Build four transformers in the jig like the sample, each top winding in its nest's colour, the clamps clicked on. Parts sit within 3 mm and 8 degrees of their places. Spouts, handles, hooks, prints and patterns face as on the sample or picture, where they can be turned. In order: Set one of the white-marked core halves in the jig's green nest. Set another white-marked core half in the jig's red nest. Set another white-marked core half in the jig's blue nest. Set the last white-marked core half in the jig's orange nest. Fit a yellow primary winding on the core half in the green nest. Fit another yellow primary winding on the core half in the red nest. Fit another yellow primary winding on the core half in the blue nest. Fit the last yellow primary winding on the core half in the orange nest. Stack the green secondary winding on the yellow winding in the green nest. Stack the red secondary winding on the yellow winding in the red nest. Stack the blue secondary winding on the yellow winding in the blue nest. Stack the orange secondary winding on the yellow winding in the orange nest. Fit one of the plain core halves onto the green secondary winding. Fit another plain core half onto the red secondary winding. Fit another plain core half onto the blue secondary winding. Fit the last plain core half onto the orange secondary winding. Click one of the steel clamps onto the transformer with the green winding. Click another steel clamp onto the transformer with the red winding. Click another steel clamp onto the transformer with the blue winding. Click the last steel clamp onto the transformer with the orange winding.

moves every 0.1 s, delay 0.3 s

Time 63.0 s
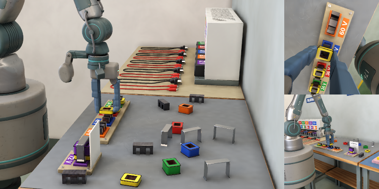C517 R468610552500600500401500514043e424461564

R499510500
R499509501
R499506501
R498504501
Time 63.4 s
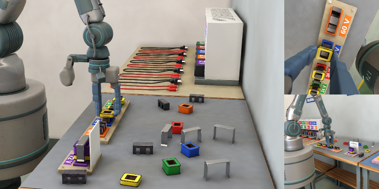C517 R468614552500600500401500514043e428463563

hold
hold
R499499500
hold
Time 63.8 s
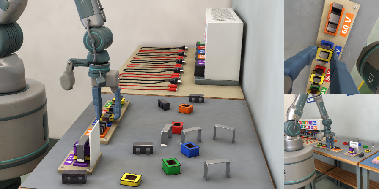C517 R468616552500600500401500514043e430464563

hold
R499499501500499500510
hold
R499499501500500500500
R499499500
R499498500
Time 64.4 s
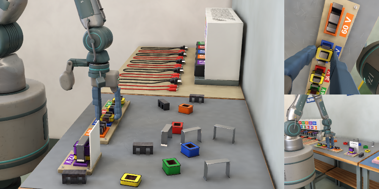C517 R468616552500600500401500513053e430464563

R498497501
R497491501
R497484501
R500475492500500500503
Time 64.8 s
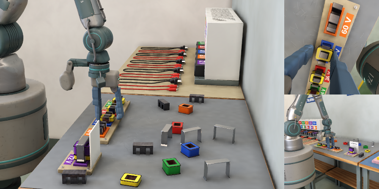C517 R468616552500600500401500514053e430464563

R504469478500501500500
R508471462500502500500
R510480451500503500500
R512490445500503500500
